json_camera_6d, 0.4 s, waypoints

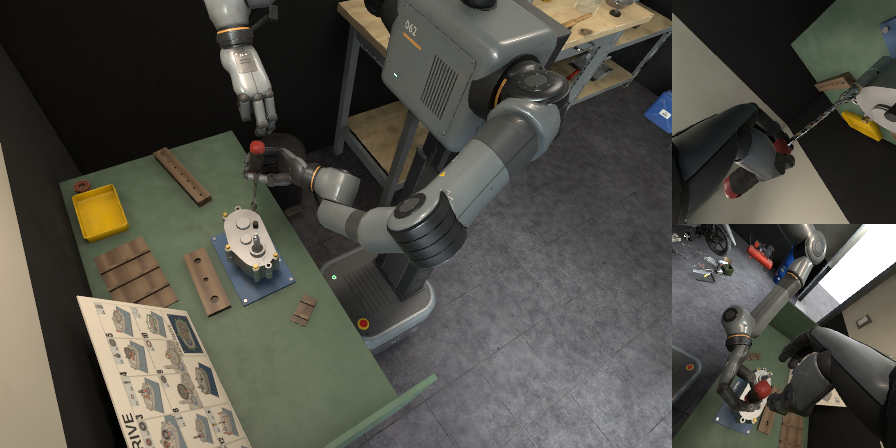R -158 -216 817, -13 57 81, 44 76 -47, 52, tips 17 13 123, 27 81 125, 6 81 124, -13 40 67. L -201 -120 941, -97 13 -19, 22 71 -67, 0, tips 17 -36 122, 24 -56 125, 6 -47 122, -13 -52 120. Base. Camera 1807, 10 -57 -82
{"right": {"position": [-0.158, -0.216, 0.817], "rotation": [0.888, -0.296, 0.351, 0.441, 0.764, -0.471], "gripper": 0.052, "thumb": [0.017, 0.013, 0.123], "index": [0.027, 0.081, 0.125], "middle": [0.006, 0.081, 0.124], "ring": [-0.013, 0.040, 0.067]}, "left": {"position": [-0.201, -0.120, 0.941], "rotation": [-0.048, 0.690, 0.722, 0.224, 0.712, -0.666], "gripper": 0.000, "thumb": [0.017, -0.036, 0.122], "index": [0.024, -0.056, 0.125], "middle": [0.006, -0.047, 0.122], "ring": [-0.013, -0.052, 0.120]}, "base": [0.000, 0.000, 0.000]}

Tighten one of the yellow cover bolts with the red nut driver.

{"right": {"position": [-0.173, -0.161, 0.893], "rotation": [0.880, -0.253, 0.402, 0.435, 0.768, -0.470], "gripper": 0.052, "thumb": [0.017, 0.013, 0.123], "index": [0.026, 0.081, 0.124], "middle": [0.006, 0.081, 0.124], "ring": [-0.013, 0.041, 0.067]}, "left": {"position": [-0.201, -0.120, 0.940], "rotation": [-0.050, 0.692, 0.720, 0.224, 0.710, -0.667], "gripper": 0.000, "thumb": [0.023, -0.070, 0.106], "index": [0.022, -0.027, 0.110], "middle": [0.006, -0.042, 0.119], "ring": [-0.013, -0.049, 0.119]}, "base": [0.000, 0.000, 0.000]}
